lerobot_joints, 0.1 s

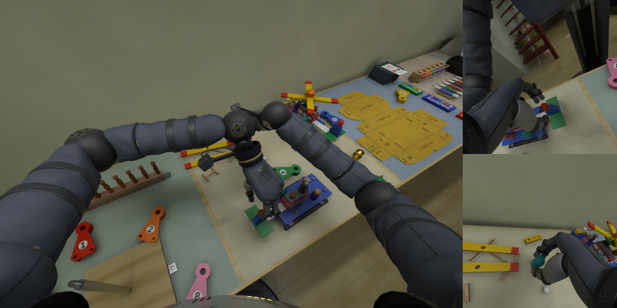R joints 48 23 -51 94 27 -76 60, 619 -63 119, 3 25 -97, 100 -9 1, 19, tips 15 28 124, 24 62 125, 6 62 125, -10 42 58, -22 41 52. L joints 71 15 -83 101 106 -74 -59, 329 -71 148, -4 -1 -100, 77 63 -4, 34, tips 15 -22 124, 23 -72 125, 6 -72 125, -10 -40 66, -22 -39 60. Torso joints 677. Base. Head 0 52. Camera 126 -1 623, 62 0 -78, 0 -100 0
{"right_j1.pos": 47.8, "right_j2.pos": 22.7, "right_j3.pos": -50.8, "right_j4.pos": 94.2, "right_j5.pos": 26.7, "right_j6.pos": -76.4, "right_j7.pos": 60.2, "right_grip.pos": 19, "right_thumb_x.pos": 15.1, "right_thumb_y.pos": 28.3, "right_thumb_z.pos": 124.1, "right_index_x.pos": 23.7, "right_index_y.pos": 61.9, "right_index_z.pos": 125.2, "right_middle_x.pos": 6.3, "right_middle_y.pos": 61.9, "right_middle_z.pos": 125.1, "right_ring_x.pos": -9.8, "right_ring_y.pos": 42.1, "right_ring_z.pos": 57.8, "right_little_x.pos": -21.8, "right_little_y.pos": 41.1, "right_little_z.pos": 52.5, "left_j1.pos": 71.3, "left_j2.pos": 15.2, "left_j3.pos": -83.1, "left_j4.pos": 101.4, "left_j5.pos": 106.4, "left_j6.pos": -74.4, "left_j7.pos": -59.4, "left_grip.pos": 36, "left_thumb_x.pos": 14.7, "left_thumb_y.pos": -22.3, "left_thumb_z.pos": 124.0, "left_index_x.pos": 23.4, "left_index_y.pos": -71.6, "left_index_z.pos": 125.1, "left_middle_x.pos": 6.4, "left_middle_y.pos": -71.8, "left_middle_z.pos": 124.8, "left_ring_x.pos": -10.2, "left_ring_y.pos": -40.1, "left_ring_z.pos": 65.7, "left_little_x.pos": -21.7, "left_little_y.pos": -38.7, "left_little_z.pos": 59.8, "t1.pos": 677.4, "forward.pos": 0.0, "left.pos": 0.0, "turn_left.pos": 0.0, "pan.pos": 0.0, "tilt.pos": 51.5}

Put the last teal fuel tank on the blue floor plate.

{"right_j1.pos": 48.0, "right_j2.pos": 22.1, "right_j3.pos": -50.9, "right_j4.pos": 94.9, "right_j5.pos": 26.5, "right_j6.pos": -78.1, "right_j7.pos": 61.2, "right_grip.pos": 3, "right_thumb_x.pos": 15.1, "right_thumb_y.pos": 36.4, "right_thumb_z.pos": 123.1, "right_index_x.pos": 23.5, "right_index_y.pos": 58.7, "right_index_z.pos": 125.0, "right_middle_x.pos": 6.3, "right_middle_y.pos": 59.1, "right_middle_z.pos": 124.0, "right_ring_x.pos": -9.9, "right_ring_y.pos": 41.7, "right_ring_z.pos": 58.9, "right_little_x.pos": -21.5, "right_little_y.pos": 40.6, "right_little_z.pos": 53.1, "left_j1.pos": 71.6, "left_j2.pos": 23.9, "left_j3.pos": -80.7, "left_j4.pos": 106.0, "left_j5.pos": 105.8, "left_j6.pos": -72.2, "left_j7.pos": -53.8, "left_grip.pos": 37, "left_thumb_x.pos": 14.9, "left_thumb_y.pos": -21.5, "left_thumb_z.pos": 123.9, "left_index_x.pos": 23.2, "left_index_y.pos": -72.2, "left_index_z.pos": 125.1, "left_middle_x.pos": 6.3, "left_middle_y.pos": -72.3, "left_middle_z.pos": 124.8, "left_ring_x.pos": -10.3, "left_ring_y.pos": -40.2, "left_ring_z.pos": 64.9, "left_little_x.pos": -21.4, "left_little_y.pos": -38.6, "left_little_z.pos": 59.8, "t1.pos": 677.4, "forward.pos": 0.0, "left.pos": 0.0, "turn_left.pos": 0.0, "pan.pos": -0.1, "tilt.pos": 51.3}
